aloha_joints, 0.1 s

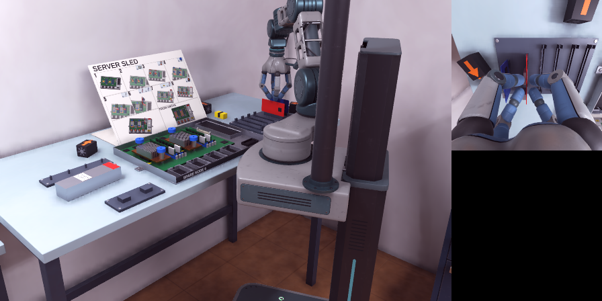R joints 108 -48 26 92 0 62 -81, 212 -521 100, 0 0 -100, 94 34 0, 19, tips 0 -19 157, 19 0 157, 0 19 157, -19 0 157. Torso joints 583. Base. Camera -149 1161 584, 30 -87 -39, -95 -32 0
[1.892, -0.832, 0.456, 1.604, -0.005, 1.084, -1.405, 0.12, 0.000, -0.019, 0.157, 0.019, 0.000, 0.157, 0.000, 0.019, 0.157, -0.019, 0.000, 0.157, 0.583, 0.000, 0.000, 0.000]

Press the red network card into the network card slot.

[1.891, -0.834, 0.458, 1.605, -0.003, 1.080, -1.404, 0.12, 0.000, -0.019, 0.157, 0.019, 0.000, 0.157, 0.000, 0.019, 0.157, -0.019, 0.000, 0.157, 0.582, 0.000, 0.000, 0.000]
